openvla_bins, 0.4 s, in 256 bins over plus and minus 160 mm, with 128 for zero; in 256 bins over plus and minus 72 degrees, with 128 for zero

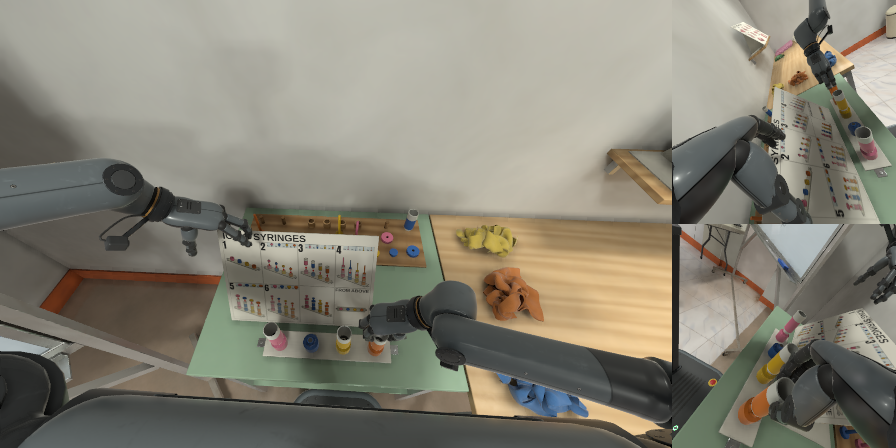R 108 269 603, 0 62 78, -99 -11 9, 28, tips 17 24 124, 25 68 125, 6 68 124, -14 43 56. L -260 47 561, 0 62 79, -96 23 -18, 96, tips 17 13 122, 29 -106 123, 6 -107 125, -13 -40 66. Base. Camera 786, 0 -62 -79

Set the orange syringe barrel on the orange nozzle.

127 127 129 128 176 189 34 128 128 128 128 128 128 128 128 128 128 128 128 128 128 128 128 128 128 255 128 128 128 128 128 128 128 128 128 128 128 128 128 128 128
